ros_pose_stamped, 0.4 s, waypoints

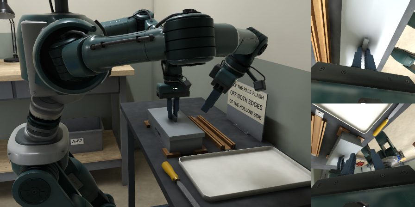R 410 -223 194, -38 31 -87, -65 -76 1, 41. L 388 11 85, 1 -1 -100, -100 2 -1, 9. Base. Camera 42 -955 451, 27 92 -30, 96 -28 1
right_pose: {position: {x: 0.4102, y: -0.2232, z: 0.1944}, orientation: {x: -0.906, y: 0.340, z: 0.238, w: 0.082}}
right_gripper: {position: 0.0405}
left_pose: {position: {x: 0.3877, y: 0.0111, z: 0.0846}, orientation: {x: -0.701, y: 0.713, z: -0.009, w: 0.000}}
left_gripper: {position: 0.0093}
base: {forward: 0.0000, left: 0.0000, turn_left: 0.000}

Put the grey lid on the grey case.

right_pose: {position: {x: 0.4101, y: -0.2231, z: 0.1945}, orientation: {x: -0.906, y: 0.340, z: 0.238, w: 0.082}}
left_pose: {position: {x: 0.3880, y: 0.0120, z: 0.0771}, orientation: {x: -0.702, y: 0.712, z: 0.002, w: -0.004}}
left_gripper: {position: 0.0003}
base: {forward: 0.0001, left: 0.0000, turn_left: 0.000}
